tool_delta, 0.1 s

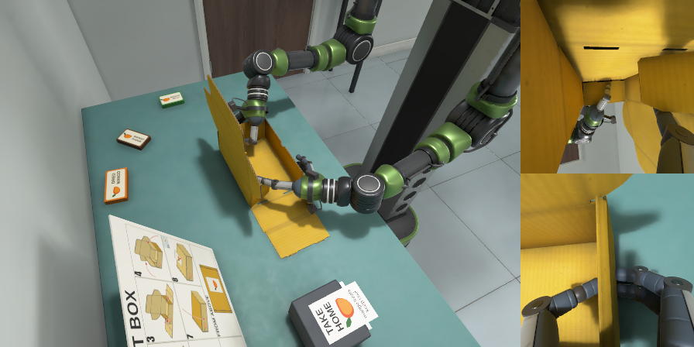R -54 689 670, -41 87 -27, -47 5 88, 14, tips 0 -14 128, 12 17 130, -12 17 130. L 70 650 528, -60 34 72, -80 -17 -58, 126, tips 0 76 145, 12 -73 147, -12 -73 146. Base. Camera 714, 2 78 62, 100 -2 0

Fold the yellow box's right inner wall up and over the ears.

R502500500501501500487t500516489i500488494m500489494 L511495502503501496491t500490504i500500500m500500500 B500500500
